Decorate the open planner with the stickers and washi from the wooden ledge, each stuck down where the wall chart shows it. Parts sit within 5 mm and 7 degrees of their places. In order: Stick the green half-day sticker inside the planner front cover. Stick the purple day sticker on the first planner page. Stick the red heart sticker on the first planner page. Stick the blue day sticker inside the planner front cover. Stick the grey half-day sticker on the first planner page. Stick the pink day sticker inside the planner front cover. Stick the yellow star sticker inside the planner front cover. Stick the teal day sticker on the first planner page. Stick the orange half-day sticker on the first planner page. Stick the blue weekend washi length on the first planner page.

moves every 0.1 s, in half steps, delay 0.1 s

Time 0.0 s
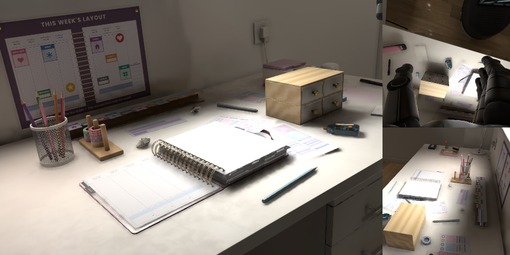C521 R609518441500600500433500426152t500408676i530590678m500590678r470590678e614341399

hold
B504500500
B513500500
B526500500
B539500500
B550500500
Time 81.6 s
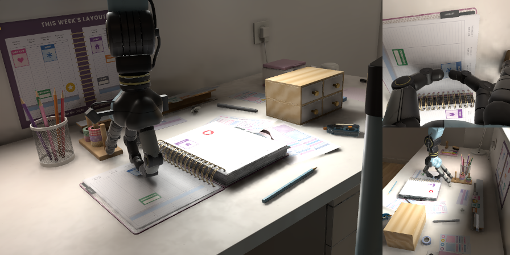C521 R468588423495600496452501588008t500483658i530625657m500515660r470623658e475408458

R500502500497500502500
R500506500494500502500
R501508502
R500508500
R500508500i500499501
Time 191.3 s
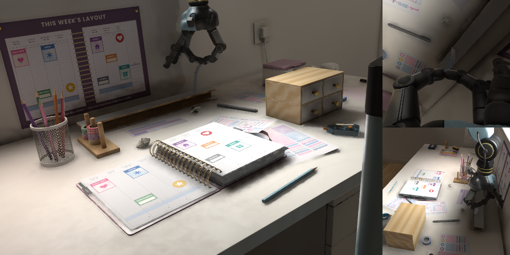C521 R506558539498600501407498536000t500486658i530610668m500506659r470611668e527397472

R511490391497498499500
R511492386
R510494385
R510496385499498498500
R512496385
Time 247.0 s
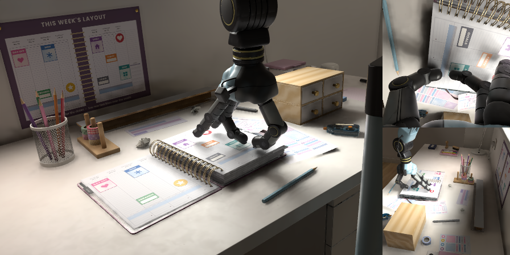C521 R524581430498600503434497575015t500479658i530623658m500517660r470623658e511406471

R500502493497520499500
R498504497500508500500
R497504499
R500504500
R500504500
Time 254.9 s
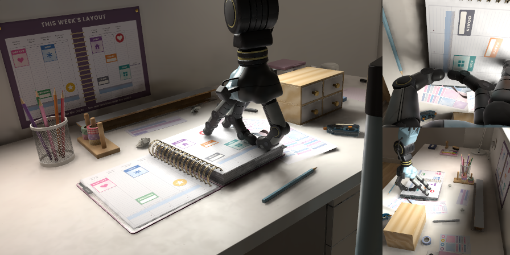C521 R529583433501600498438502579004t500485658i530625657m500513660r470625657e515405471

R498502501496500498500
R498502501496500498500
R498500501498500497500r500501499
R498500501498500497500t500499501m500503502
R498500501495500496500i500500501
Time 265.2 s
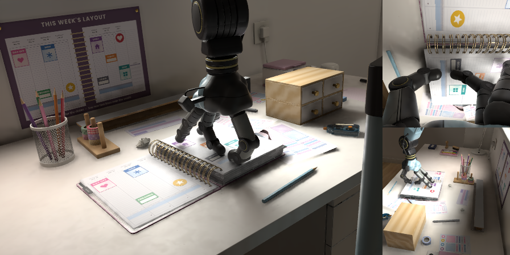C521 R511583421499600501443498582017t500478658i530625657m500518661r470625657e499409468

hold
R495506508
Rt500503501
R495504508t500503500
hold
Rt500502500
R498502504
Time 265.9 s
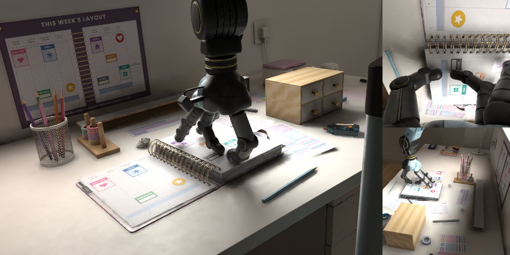C521 R511583422499600502443498582016t500479659i530625657m500518661r470625657e499409468

hold
R498502504
R498500504
hold
Rt500502499
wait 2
R498500504t500502498
hold
R499498506
R501498502t500500499
Rt500499500
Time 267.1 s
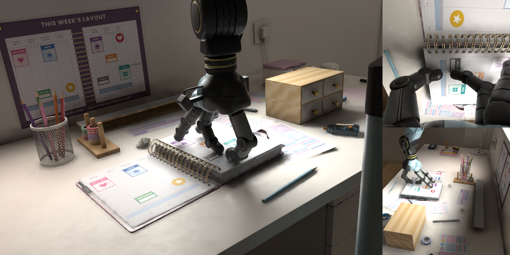C521 R511582422499600502443497582014t500481657i530625657m500519661r470625657e499408468

R500498500
R500498500t500499501
hold
hold
hold
R514496507500498500500t500497500m500503500
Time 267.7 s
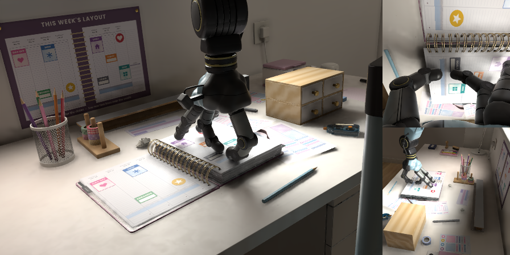C521 R511582422499600502443497582015t500479658i530625657m500518661r470625657e499408468

R529494515501496502500t500493500m500507500
R540494517501496502500t500490500m500510499
R541498516501496502500t500488501m500511499
R540500515t500490500m500509500
R540500515503498501500m500506500
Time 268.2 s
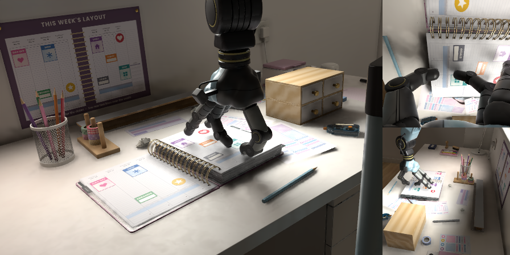C521 R519581426497600503440496580036t500470658i530625657m500529660r470625657e509407470

R543500515503496501500
R540500515
R532502513
R524504511
R517504508
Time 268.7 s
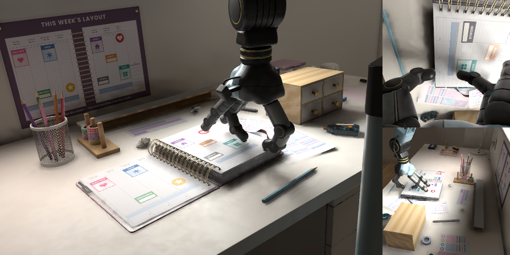C521 R529581430497600504439495579045t500465658i530625657m500533660r470625657e519406472

R514504507
R510502505
hold
R500500500
hold
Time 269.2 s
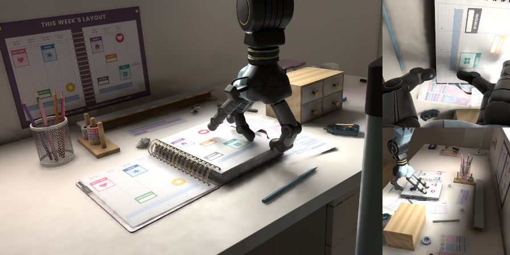C521 R531582431497600504439495579045t500464658i530625657m500533660r470625657e521407472

hold
R499502498
R498504497501500502500
R498504497
R498504497503500501500
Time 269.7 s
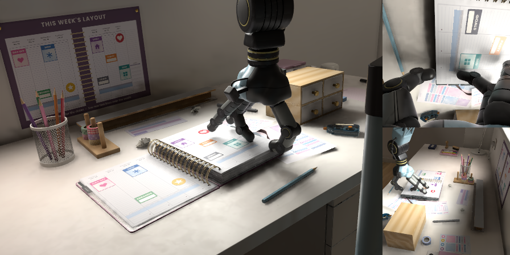C521 R531583431496600505439494579045t500464658i530625657m500533660r470625657e521408472

R499504498
R499506498
R500506500
R500506500
R500506500
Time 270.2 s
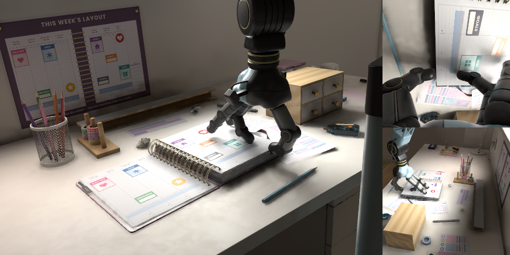C521 R531584431496600506439493579045t500464658i530625657m500533659r470625657e521409472

Rm500501502
Rm500500502
Rt500503500m500497502
hold
Rt500503500
Rt500505500m500496502
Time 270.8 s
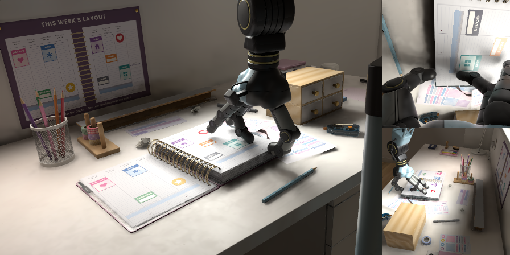C521 R530584431496600506439493579042t500467658i530625657m500532659r470625657e521409473

Rt500501500
hold
Rm500496501
hold
Rm500496501
Rt500502499m500498500
Rt500504499i500496504m500497500r500497502
Ri500493506m500496500r500496503
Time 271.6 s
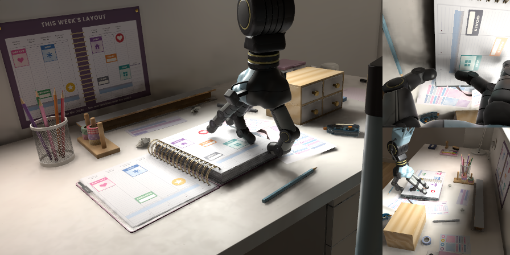C521 R530584431496600506439493579038t500468658i530624657m500529658r470624658e521409472

Rr500496503
Ri500497503m500495500r500499501
Rt500504499i500496503m500494499r500501499
Ri500495503m500493499r500501499
Ri500496503m500495500
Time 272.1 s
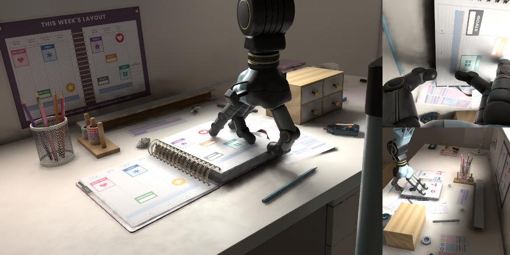C521 R531584431496600506439493579037t500468658i530616664m500529658r470615665e521409472

Rt500503499i500497502m500496500r500502498
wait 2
Ri500501500r500505496
Ri500502499r500506495
hold
R500506500i500504496
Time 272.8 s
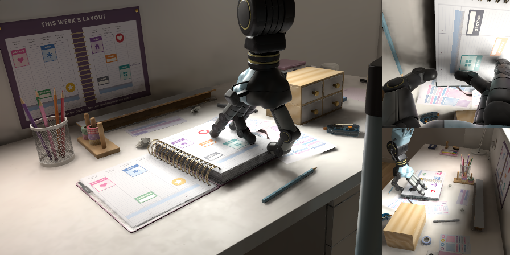C521 R531584431496600506439493579036t500469658i530615665m500528658r470614666e521409473

hold
hold
hold
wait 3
R500504500501500502500e515504502
R500504500502500503500
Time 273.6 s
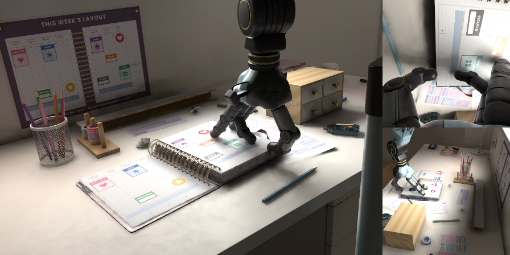C521 R531584431495600506439492579035t500469657i530615665m500528658r470615666e522410473

R500504500502500503500
R500502500504498502500
R500502500504498502500
R500502500504500502500
R500502500505500504500
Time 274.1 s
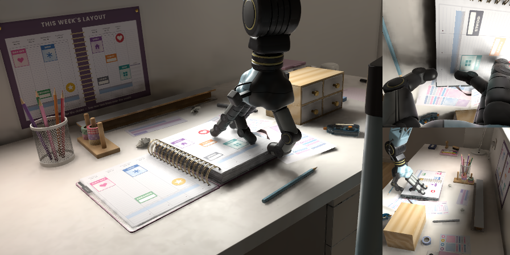C521 R531584430492599510439488578035t500469657i530614666m500528659r470615666e526411473

R500500500505500504500
R500500500505500504500
hold
hold
R498500501504500502500
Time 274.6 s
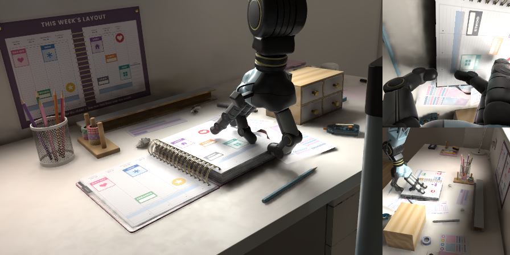C521 R531584430490599512439484578035t500469657i530614666m500528660r470615666e528412473

R500500500505500504500t500503500m500496499r500506495
R500500500505500504500m500495498r500505496
R500500500505500504500t500504499i500505496
R500498500505500504500t500504499m500494497
R500500500505500504500t500505499m500493497r500502498
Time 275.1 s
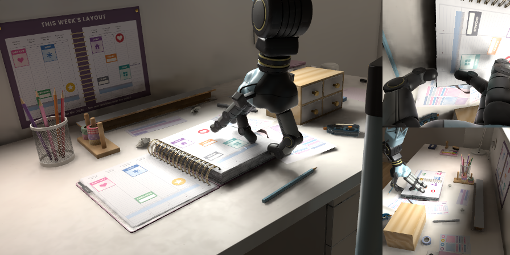C521 R531583430487598516440479577035t500469657i530615665m500528660r470617664e532414473

R500500500505500504500i500503497m500492497r500501499
R500500500505500504500t500506498i500502498m500491496
R500500500505500504500t500507498m500490496r500502498
Ri500503498m500489496r500502498
hold
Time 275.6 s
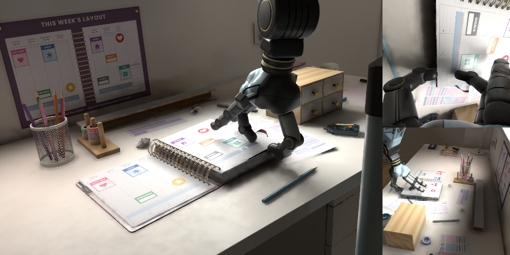C521 R531583430485597520440475576035t500469657i530613667m500528661r470613666e535415473

R500500500501500502500t500508497i500503498m500487494r500503498
hold
Rt500509497m500486493r500503497
Rt500510497i500499500m500487494r500501499
Rt500510497i500499501m500488495
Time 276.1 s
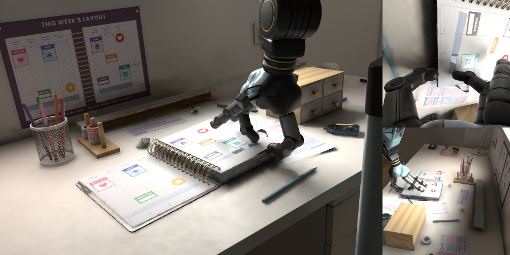C521 R531583430484597520440475576026t500472657i530615665m500522658r470612668e536416473

Rt500510497i500498501m500488495
Rt500511496i500495503m500487494r500502498
Rt500511496i500498502m500488495
Rt500511496i500501499m500488495r500501499
Rt500500501i500519485m500506504r500517486
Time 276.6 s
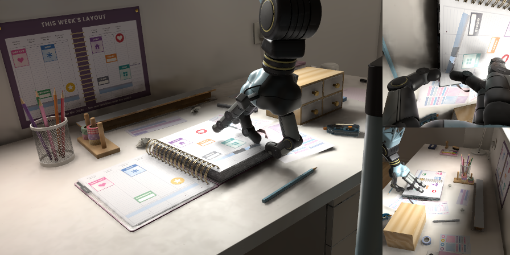C521 R531583430484597520440474576003t500483655i530609670m500509654r470608670e536416473

Rt500495503i500517486m500515508
R500500500t500492504m500518508
Ri500505496m500512504r500508493
Rt500498501i500505496
R500500500m500503501
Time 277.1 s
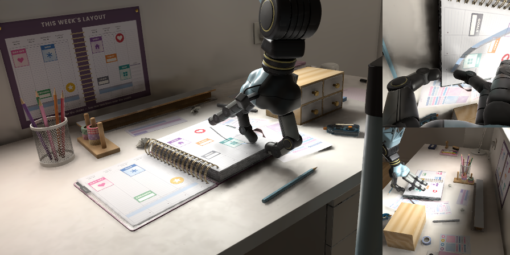C521 R531583431484597520440474576029t500476658i530623658m500528662r470624657e536416473

Ri500501498m500499500r500500499
Ri500501499m500498499
Ri500502498m500496499
Rt500500499m500496498r500504496
Rm500496498r500505496
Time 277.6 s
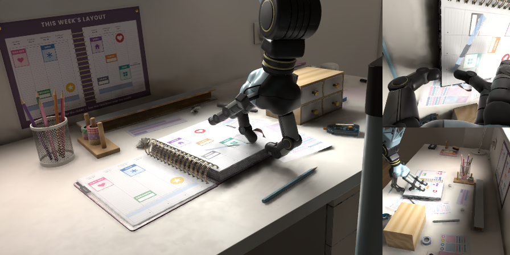C521 R531583431484597520440474576026t500476658i530623659m500525662r470620661e536416473

Rm500496498
Rm500497499r500505496
Rm500497499r500501499
hold
hold
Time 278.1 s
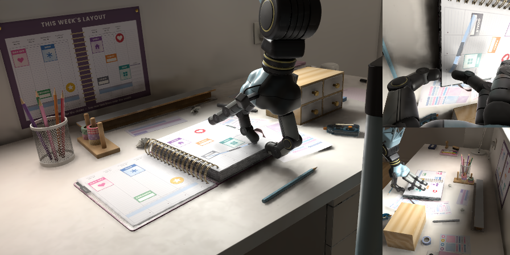C521 R531583431484597520440474576021t500476657i530623659m500521659r470623659e536416473

Rm500499500r500502498
hold
Rt500498501m500502501
R500498500498498497500m500504501
R502496499493496493500t500499500m500503500
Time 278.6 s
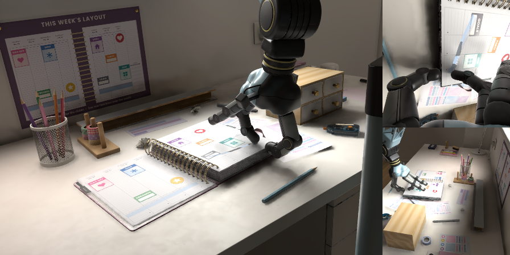C521 R531583431485597519440475576023t500475658i530623659m500522660r470623659e535415473

R500496500490490492500t500496500m500506500
R501498502489484490500t500499500m500502500
R500498504489480490500t500496500m500506500
R499496506489478490500t500499500m500503500
R500498504491480489500t500496500m500506500
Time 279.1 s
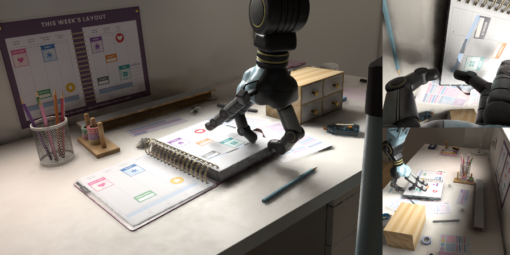C521 R531582431491599509428487568032t500472658i530623659m500528660r470623659e523409473

R502500506492482491500t500495500m500506500
R500500507494482494500m500506500
R499500506497484495500
R499500503
R498500501499498498500m500499500
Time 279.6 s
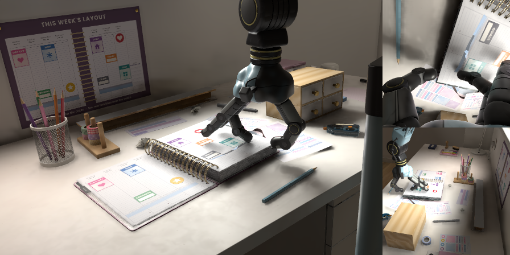C521 R531582432495600504418494558043t500468658i530623659m500535660r470623659e514407471

R500500500
Rm500498500
Rm500498500
Rm500497500
hold
